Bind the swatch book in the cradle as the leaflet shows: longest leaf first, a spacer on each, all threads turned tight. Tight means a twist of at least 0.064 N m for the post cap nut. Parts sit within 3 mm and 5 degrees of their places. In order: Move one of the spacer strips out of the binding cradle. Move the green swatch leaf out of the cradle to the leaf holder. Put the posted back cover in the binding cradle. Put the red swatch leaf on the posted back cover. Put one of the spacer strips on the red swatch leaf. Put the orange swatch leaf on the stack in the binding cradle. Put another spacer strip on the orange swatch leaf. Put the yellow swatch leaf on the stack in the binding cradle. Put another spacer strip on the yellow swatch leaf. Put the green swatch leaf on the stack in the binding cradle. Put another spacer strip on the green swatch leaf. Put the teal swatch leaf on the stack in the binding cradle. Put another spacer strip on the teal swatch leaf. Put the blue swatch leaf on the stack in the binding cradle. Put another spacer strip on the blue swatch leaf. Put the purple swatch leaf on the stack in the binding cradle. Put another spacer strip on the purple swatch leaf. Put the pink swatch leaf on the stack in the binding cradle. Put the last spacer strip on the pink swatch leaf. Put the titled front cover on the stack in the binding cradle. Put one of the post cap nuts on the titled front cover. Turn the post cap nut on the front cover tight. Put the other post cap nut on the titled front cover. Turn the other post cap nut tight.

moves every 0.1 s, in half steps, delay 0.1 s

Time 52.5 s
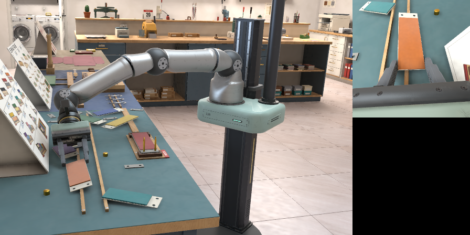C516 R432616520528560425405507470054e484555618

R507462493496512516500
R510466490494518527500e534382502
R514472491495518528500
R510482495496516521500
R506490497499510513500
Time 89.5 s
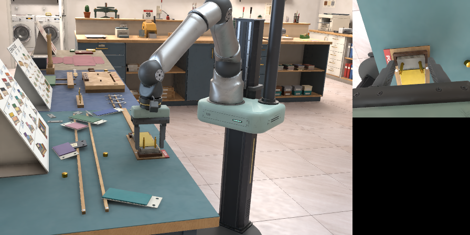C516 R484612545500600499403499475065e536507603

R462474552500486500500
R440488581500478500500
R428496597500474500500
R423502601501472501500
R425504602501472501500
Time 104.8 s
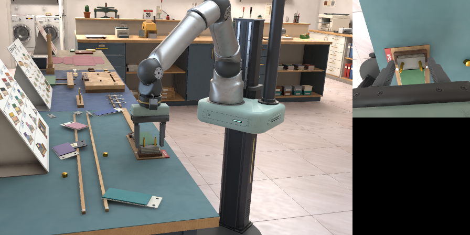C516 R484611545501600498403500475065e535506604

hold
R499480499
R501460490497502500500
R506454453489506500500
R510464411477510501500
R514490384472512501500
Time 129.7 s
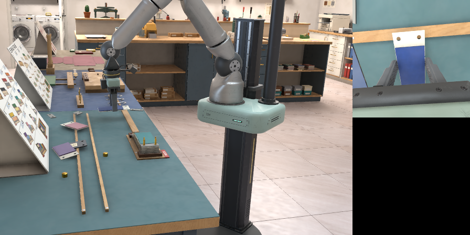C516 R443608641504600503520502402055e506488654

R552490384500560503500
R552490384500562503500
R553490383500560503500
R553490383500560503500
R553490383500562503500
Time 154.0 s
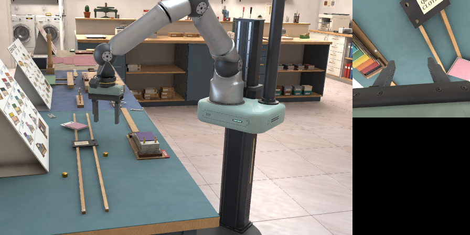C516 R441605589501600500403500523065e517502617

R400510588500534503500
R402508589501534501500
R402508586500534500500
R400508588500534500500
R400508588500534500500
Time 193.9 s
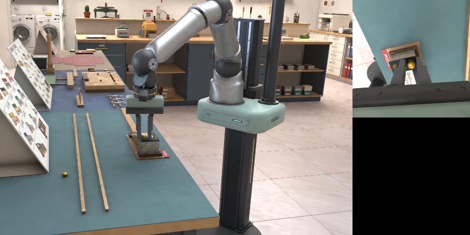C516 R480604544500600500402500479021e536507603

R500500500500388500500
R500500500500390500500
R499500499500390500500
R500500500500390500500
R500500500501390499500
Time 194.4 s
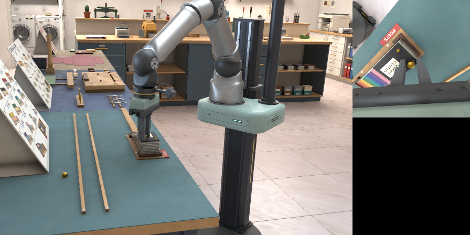C516 R480604543499600500470500405021e529504608

R500500500501388499500
R500502500500388497500
R501500501499390499500
R500500500500390500500
R500500500500390500500
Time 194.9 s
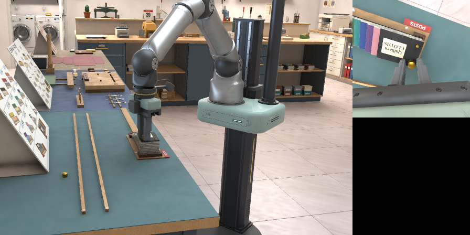C516 R480604544500600500569500428021e521504613

R500500500500390500500
R500500500500390500500
R501500499500388500500
R500502500500388500500
R500502500501390499500
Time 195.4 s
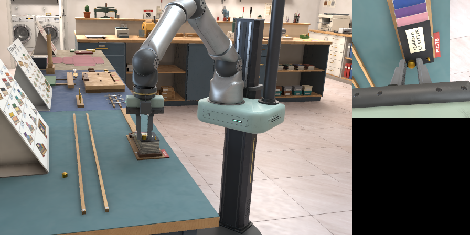C516 R480603543500600500597500525021e514504617

R500500500501390499500
R499500499500390500500
R500500500500390500500
R500502500500388500500
R500500500499392499500
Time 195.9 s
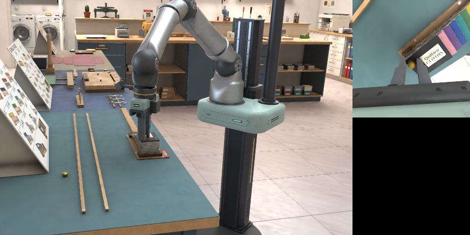C516 R480604543500600500526500597021e506507621

R500500500499428499500
R500500500500472500500
hold
hold
R499500501500502500489
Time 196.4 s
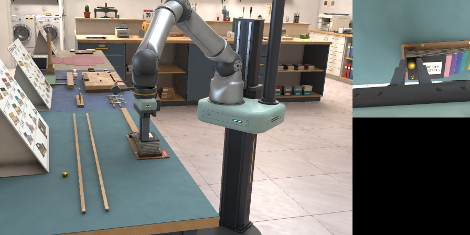C516 R480603543500600500472500596021e502509623

R500500500
R500500500500504500500
R500500500500540500500
R500500500500586500495
R500500500500610500500
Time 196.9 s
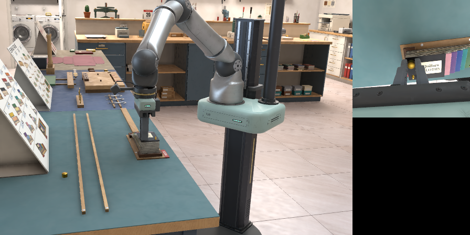C516 R480604543500600500485500599014e503508623

R500500500500616500500e524492487
R500500500501616501500
R500500500501616501500
R501500499500618500500
R499500499500618500500
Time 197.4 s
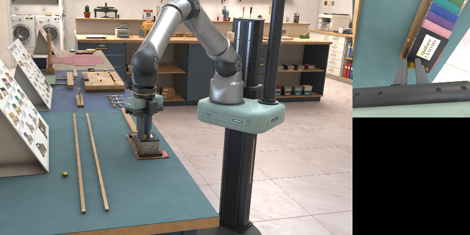C516 R480604544500600500580500560014e510505619

R499500499500616500500
R499500499500616503500
R501500499500616503500
R501500499500616500500
R499500499500616500500
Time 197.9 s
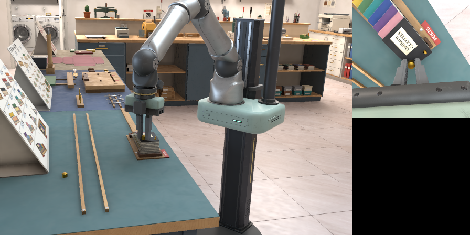C516 R480604544500600500589500454014e519504614

R499500499500618500500
R500500500499618501500
R500500500500616503500
R500500500501616501500
R499500499500616500500
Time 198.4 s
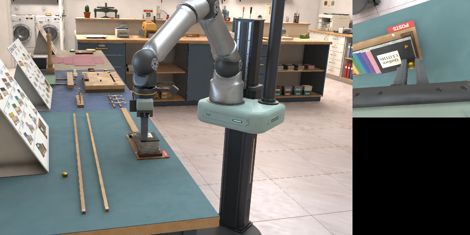C516 R480604543500600500497500400014e527504609

R500500500500616500500
R500500500500616500500
R500500500501616501500
R500500500501618501500
R500500500499618501500
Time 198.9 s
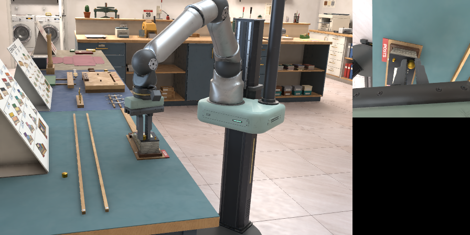C516 R480604543500600500409500458014e534507604

R500500500499612501500
R500500500500576500500
R500500500500530500500
hold
hold
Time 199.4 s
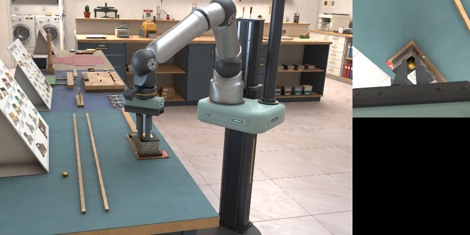C516 R480604543500600500407500536014e540509601

hold
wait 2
R500500500500500500510
R500500500500500500507
hold
hold
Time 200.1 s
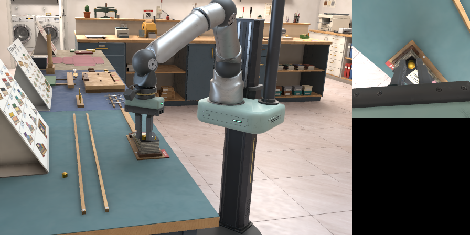C516 R480604543500600500407500536021e540509601

R500500500500486500500
R500500500500446500500
R500500500500408500500
R499500501500394500500
R500500500500392500500
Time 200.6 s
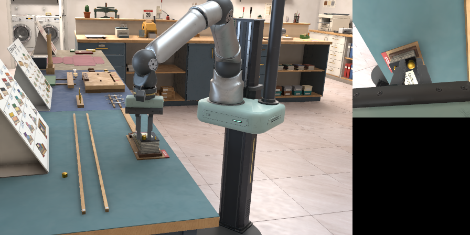C516 R480604543500600500401500487021e537507603

R500500500500392500500
R500500500500394500500
R500500500500394500500
R500500500501392499500
R500500500501392499500
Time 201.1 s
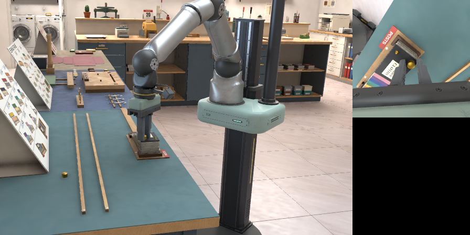C516 R480604543500600500459500409021e530505607

R500500500500392500500
R500500500500392500500
R500500500500394500500
R500500500500392500500
R500500500500392500500
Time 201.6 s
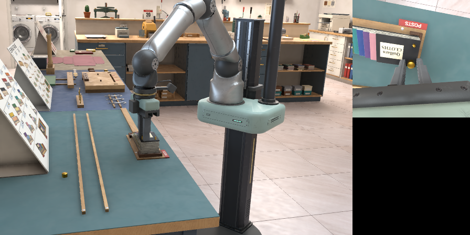C516 R480604543500600500558500418021e523504612

R500500500501392499500
R500500500501392499500
R500500500500394500500
R500500500500394500500
R500500500500392500500
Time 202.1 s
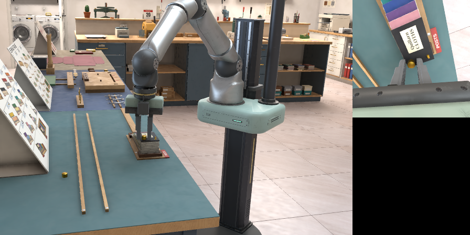C516 R480604543500600500600500507021e515504616

R500500500500392500500
R501500501501392499500
R500500500501392499500
R500500500500394500500
R500500500499394499500
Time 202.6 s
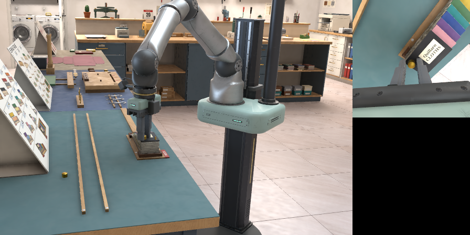C516 R480604543500600500545500590021e508506620

R500500500499392499500
R497500500500406500500
R500500500500448500500
R501500499500484500500
hold
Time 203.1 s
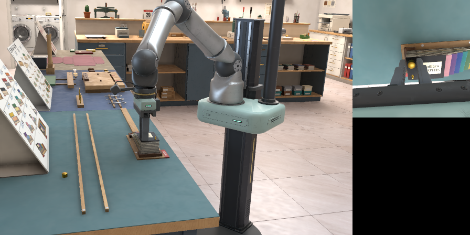C516 R480604543500600500472500596021e502509623

hold
R499500501500502500489
hold
hold
hold
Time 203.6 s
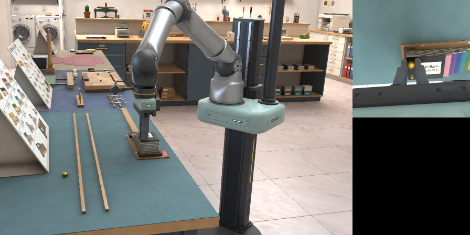C516 R480603543500600500472500596014e502509623

R500500500500514500495
R500502500500558500500
R501502499500598500500
R501502499500614500500
R501502499500618500500
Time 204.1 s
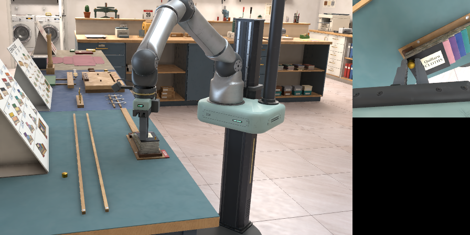C516 R480603543500600500523500597014e505507622

R500502500501616501500
R500502500501616501500
R500502500500616500500
R500502500500616500500
R500502500500618500500
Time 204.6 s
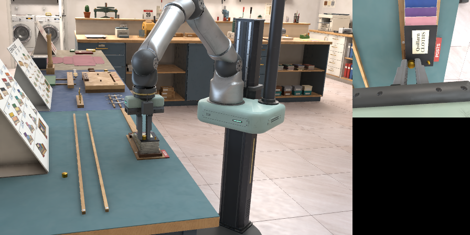C516 R480604543500600500598500522014e513505617

R500502500501618501500
R500502500501616501500
R500502500500616500500e524498487
R500502500499616501500
R500502500501616501500
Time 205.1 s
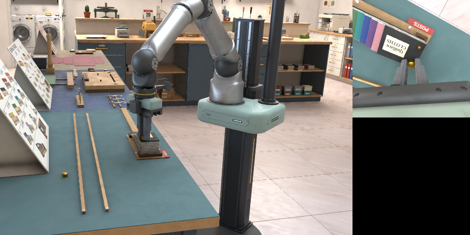C516 R480604543500600500562500422014e521504613

R500502500501616501500
R500502500500616500500
R500502500500618500500
R500502500501618501500
R500500500501616501500
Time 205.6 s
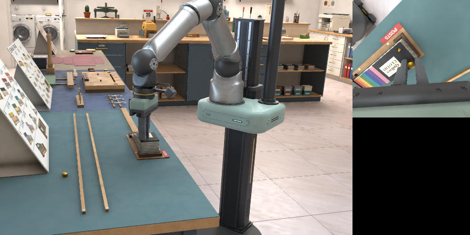C516 R480604543500600500457500410014e528505608

R500500500499616501500
R500502500499616501500
R500502500500616500500
R500500500500616500500
R500500500501602501500
